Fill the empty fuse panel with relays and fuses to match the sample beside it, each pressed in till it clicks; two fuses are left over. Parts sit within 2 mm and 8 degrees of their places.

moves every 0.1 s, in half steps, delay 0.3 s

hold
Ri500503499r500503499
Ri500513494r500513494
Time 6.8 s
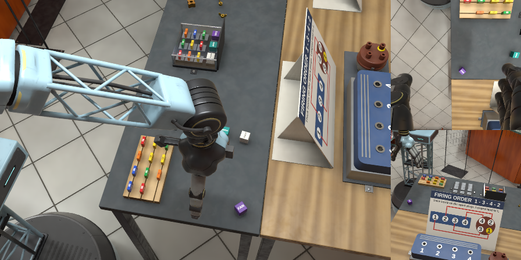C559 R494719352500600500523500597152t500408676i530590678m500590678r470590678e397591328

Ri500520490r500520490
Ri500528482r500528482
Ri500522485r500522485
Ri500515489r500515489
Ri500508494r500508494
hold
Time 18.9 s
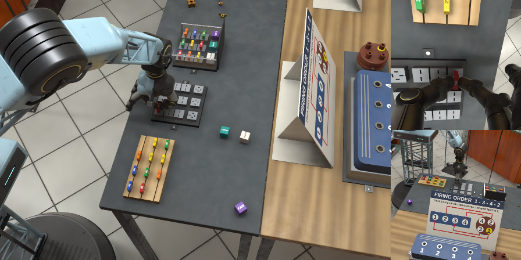C559 R454779445492600502403491520002t500486674i530595676m500512676r470595676e429628368

R500522497
R501520499
R500514497500500500500
hold
hold
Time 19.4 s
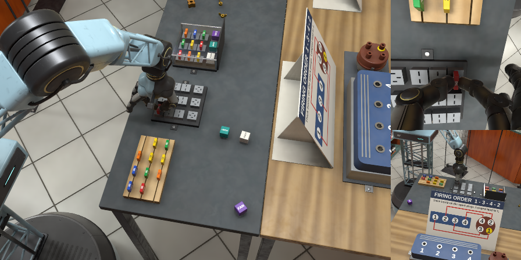C559 R454781445492600503402491520002t500487674i530595676m500512676r470595676e429629369

R501508499
R501502499t500514494m500476489
R501500499t500505498m500491497
R501494499t500500499m500499500
R503482494t500500499m500501500
R504470487t500500499
R510464457
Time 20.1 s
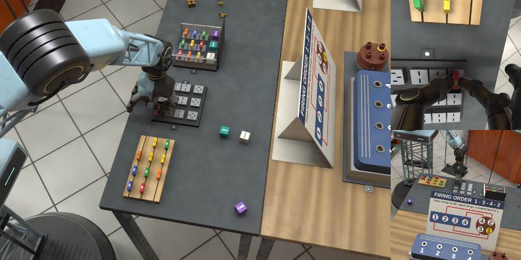C559 R454780445492600502402491520004t500486675i530595676m500513677r470595676e429629369

R516470427t500499500i500504498m500500499r500504498
R522484403t500497501i500515492m500502500r500515492
R524494394t500496502i500520489m500503501r500517491
R524504397499500499500i500520488r500516490
R520510407i500516489m500502501r500516489
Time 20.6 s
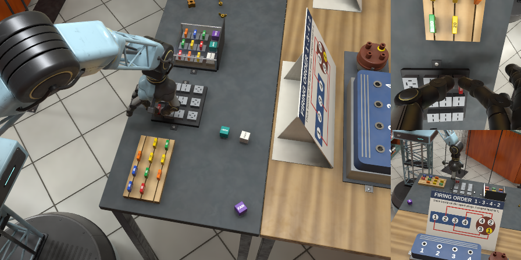C559 R457774435492600503402492520005t500485674i530596675m500514676r470596675e427623361

R513518433t500498501i500511492r500513490
R510522460499500501500
R504516484i500503497
R500506494i500502498r500503497
Ri500503497r500504496
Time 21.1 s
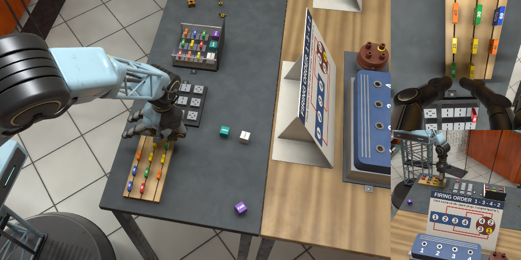C559 R462776412493600502402492520012t500482676i530622659m500516678r470622659e428619346

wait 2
Rr500503497
hold
R499500501
hold
Rr500503497
hold
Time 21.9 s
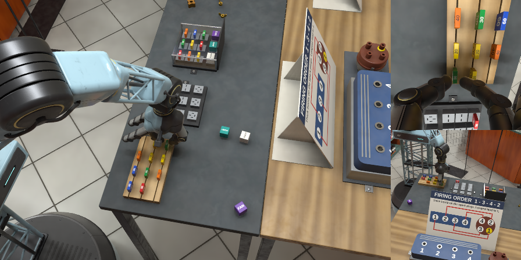C559 R462777411492600502402492520012t500481676i530622660m500517678r470621660e429620345

hold
R500506500r500503497
R500512500500498500500
R501520499r500503497
R501522499r500503497
R500518500r500503497
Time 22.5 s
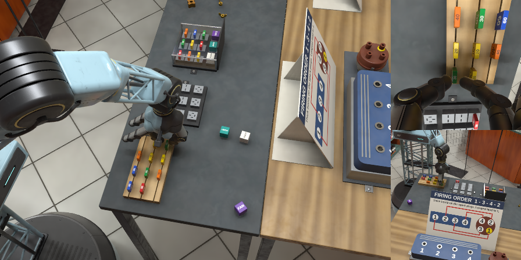C559 R462778411492600502402492520012t500481676i530622659m500517678r470619662e429620346

R499510501r500503497
R500504500r500504496
hold
Rt500502500i500503497m500499500r500509492
Rt500505500m500496500
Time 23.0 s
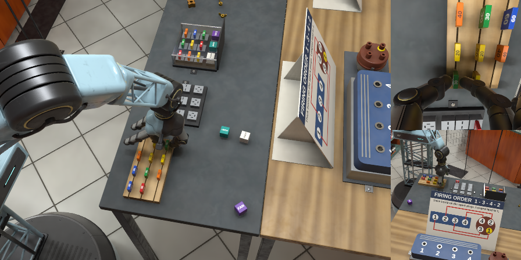C559 R462782411492600502402492519012t500481676i530622659m500517678r470616665e431623347

hold
Rt500505500i500503497m500496500
Rt500501500m500499500
Rt500508496i500501499m500487494r500503497
Rt500516492i500498502m500475487r500499500
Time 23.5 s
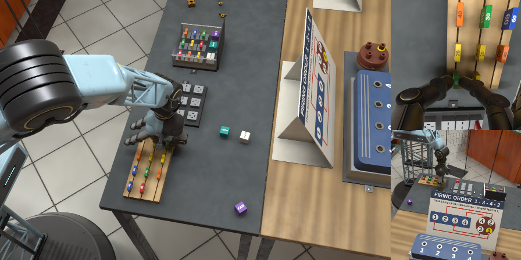C559 R462783411492600502402492519007t500484676i530621660m500514678r470619662e431623347

Rt500521489i500494505m500467482r500496504
Ri500492506m500469483r500494504
Rt500520490i500492506m500469483r500495504
Ri500494505r500493505
Ri500494504r500492505
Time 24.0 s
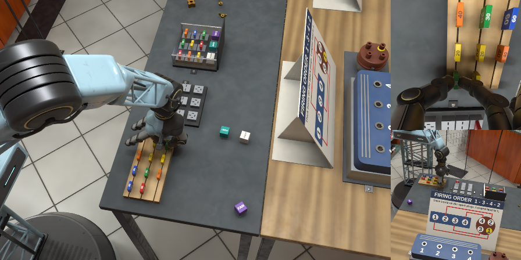C559 R462783411492600502402492519003t500487675i530617663m500512677r470615665e431623347

Ri500496503r500495503
R499498499
R499484499r500496502
R499468504
R498448520
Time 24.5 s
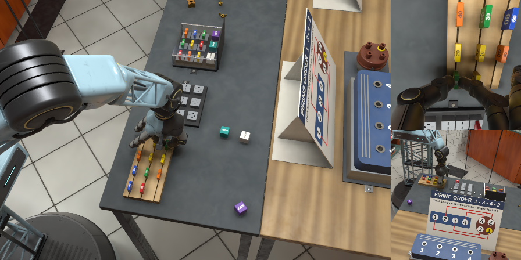C559 R462783411492600502402492519002t500487675i530606672m500512677r470606671e431623347

R496438537r500496502
R493446567
R489464591r500496502
R489482607
R490492608
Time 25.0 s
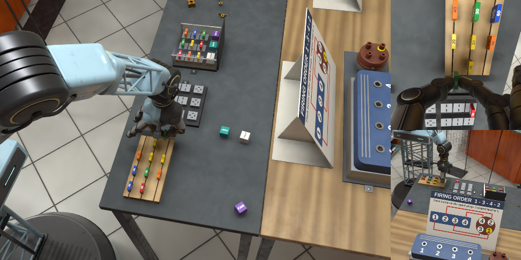C559 R461771416492600502402492519002t500487675i530607671m500512677r470601674e427618346

R489500607r500498501
R490508605501500501500
R488518598
R490526581
R494532551
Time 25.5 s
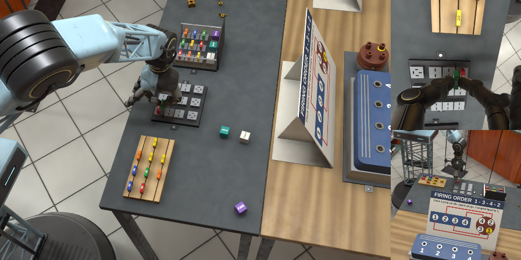C559 R459768444492600501402492519002t500487675i530607671m500512677r470598675e427622361

R497532524
R499520504
hold
R500500500
hold
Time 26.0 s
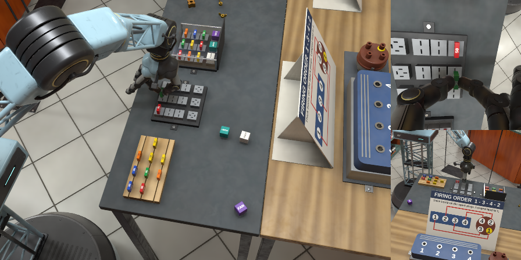C559 R457775459491600501402491519002t500487675i530607671m500512677r470597676e429632374

hold
R500502500501500499500
R500506500
R499510499
R499512499
R501510499
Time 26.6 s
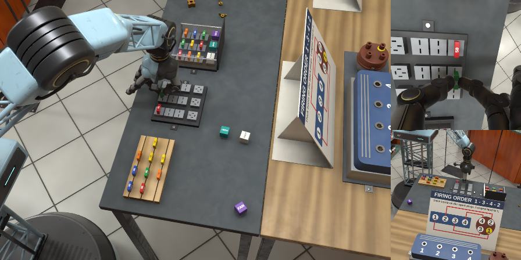C559 R457776459492600502402491519002t500487675i530607671m500512677r470597676e429633375

R501510499
R500512500500502500500
R500514500
R500516500
R500518497
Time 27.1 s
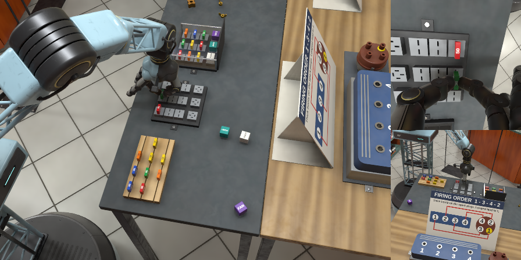C559 R457778459492600503402492519002t500487675i530607671m500512677r470597676e430634375

R500520497
R499522499
R500516500
hold
hold
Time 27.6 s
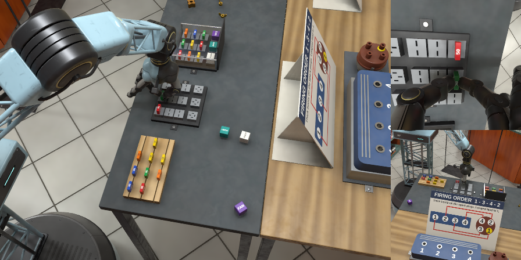C559 R457781459492600503402492520002t500487674i530607671m500513677r470597676e430635376

R500508500
R500502500t500515494m500476489r500499500
R500500500t500505498m500491497
R500496500t500500499m500499500r500501500
R500484500t500500499m500501500r500501500
R500470500t500500499e488478495
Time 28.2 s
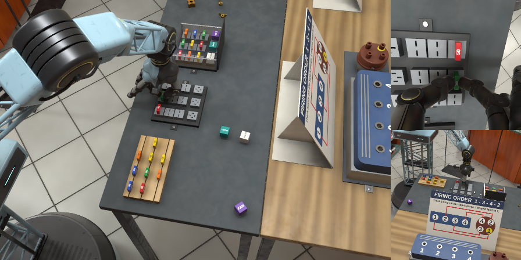C559 R457781459492600502402492520002t500487674i530607671m500513677r470597676e430635376

R500450497t500500499m500500499e484468491
R498442493t500498500i500504497m500501500r500506497
R497450492t500496501i500508495m500502501r500515491
R497462492t500496501i500514490m500502501r500520487
R498480496i500512491m500502501r500518487
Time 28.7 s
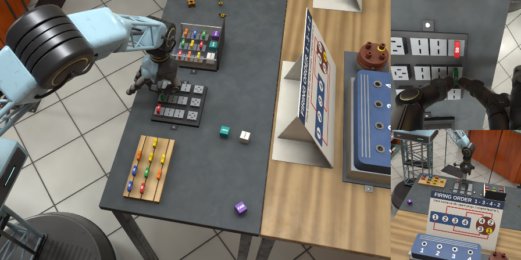C559 R457775459492600503402492520005t500486674i530607671m500514677r470597676e428631375

Rt500497501i500510492r500514490
Ri500506494r500509493
Ri500504496m500501500
R500500497r500502498
R495502485
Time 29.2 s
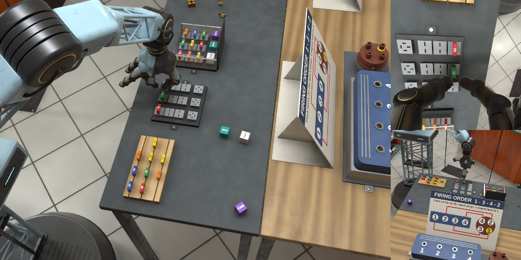C559 R456767457492600503402492520011t500482675i530621661m500516678r470619662e426626372

R490504469
R484506444r500501499
R479506426
R474508410
R468512402
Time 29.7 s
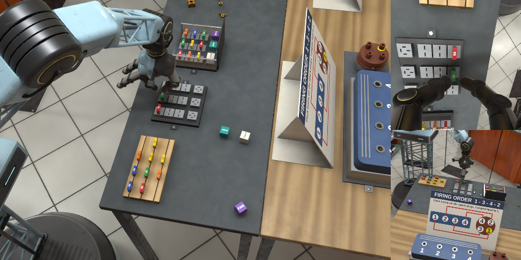C559 R456767454492600502402492520013t500481675i530624657m500517678r470624658e426625370

R469514398
R469514398
R469516398
R469518401497500500500
R471520408
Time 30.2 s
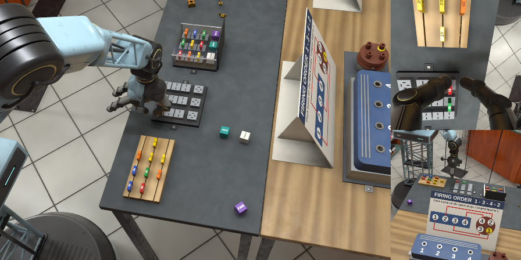C559 R449770432492600503402492520013t500481675i530624657m500517678r470624657e423616357

R474518419
R481520438
R490518461
R497512483
hold
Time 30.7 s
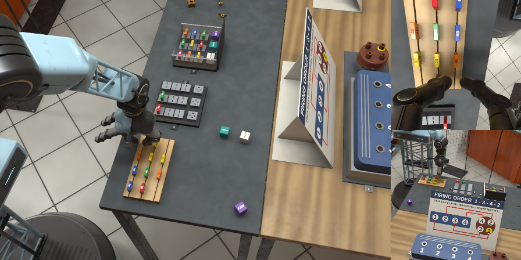C559 R441775407493600502402492520013t500481675i530624657m500517678r470624657e419610347

hold
hold
R500506500500498500500
R500514500
R500520500500498500500
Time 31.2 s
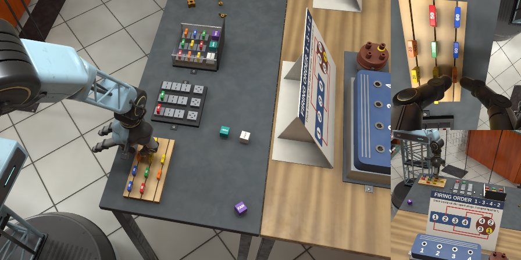C559 R440777402492600502402492520013t500481675i530624657m500517678r470624657e420610345

R500522500500498500500
R499518499
R500510500
R500504500
hold
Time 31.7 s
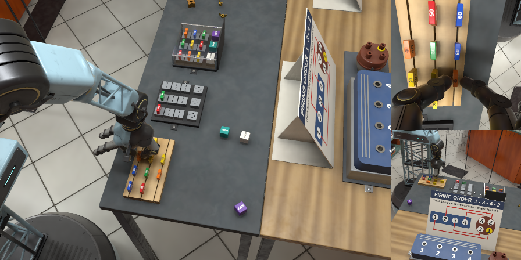C559 R440781402492600502402492519013t500481675i530624657m500517678r470624657e422612346

hold
Rt500501500m500499500
Rt500504500m500495500
hold
Rt500504500m500495500
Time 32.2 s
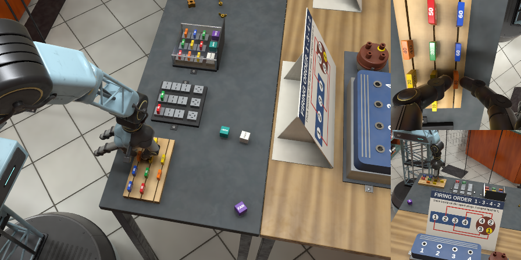C559 R440783402492600502402492519013t500481675i530624657m500517678r470624657e423613347

Rt500504500m500499500
Rt500507497i500498502m500488495r500498502
Rt500514493i500494505m500476488r500493506
Rt500520490i500493506m500466481
Ri500492506m500468482r500492506
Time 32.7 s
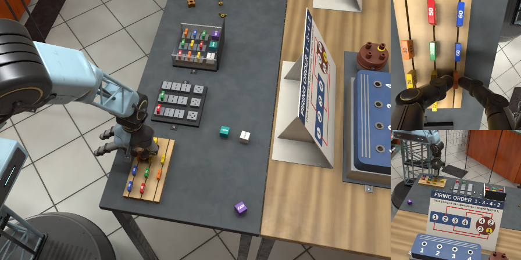C559 R440783402492600502402492519006t500484676i530624657m500514678r470624657e423613347

Rt500520490i500492506m500468482r500492506
Ri500492506r500492506
Ri500492505r500492505
Ri500492505r500492505
R500496500i500492505r500492505
